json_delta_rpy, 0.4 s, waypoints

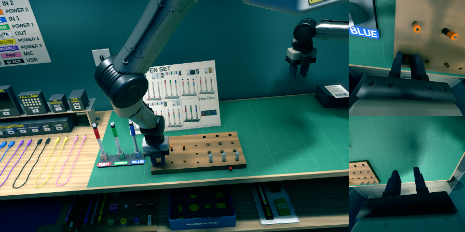R 210 -260 249, 0 0 -100, -39 -92 0, 32. L 283 356 39, 0 0 -100, -47 -88 0, 24. Base. Camera -465 608 770, 75 -34 -56, -47 -88 -9

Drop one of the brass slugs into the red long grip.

{"right": {"position": {"x": 0.1, "y": -0.2, "z": -0.2}}, "left": {"position": {"x": 0.6, "y": 1.1, "z": -0.1}, "grip": 0.08}, "base": {"forward": -0.1, "left": -0.1, "turn_left": 0.0}}
